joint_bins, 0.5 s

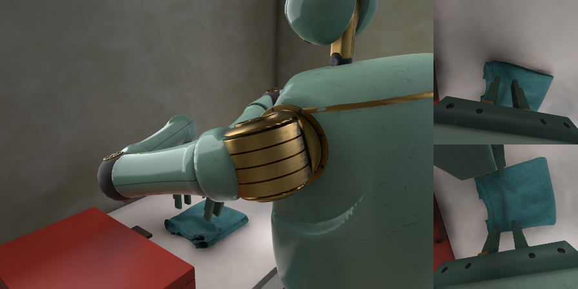R joints 92 9 -101 114 95 -104 141, 396 27 855, 27 3 -96, 0 -100 -3, 25. L joints 82 13 -81 84 110 -116 -72, 509 29 852, 0 2 -100, 0 -100 -2, 25. Torso joints 271. Base. Camera -160 602 1312, 65 -70 -32, -74 -67 -3

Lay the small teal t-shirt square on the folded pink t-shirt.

114 173 134 156 107 142 108 68 131 87 118 86 126 123 133 57 128 128 128 128
